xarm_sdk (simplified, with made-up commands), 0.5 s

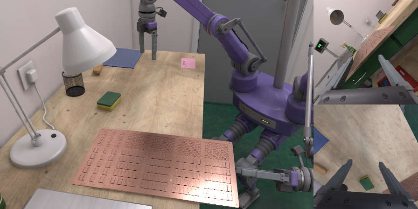R 520 -248 165, 0 0 -100, 0 100 0, 80. L 574 332 7, 70 -71 0, -51 -51 -69, 77. Camera 1077 604 588, -48 -68 -56, -82 58 0
right.set_servo_cartesian([520.0, -248.2, 164.6, -180.0, 0.0, -179.9])
right.set_gripper_position(850)
left.set_servo_cartesian([573.8, 331.6, 7.4, -90.4, -46.3, -134.9])
left.set_gripper_position(819)

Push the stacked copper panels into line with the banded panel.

right.set_servo_cartesian([520.0, -248.2, 164.6, -180.0, 0.0, -180.0])
left.set_servo_cartesian([583.8, 322.3, 7.4, -90.3, -89.6, -135.0])
left.set_gripper_position(850)
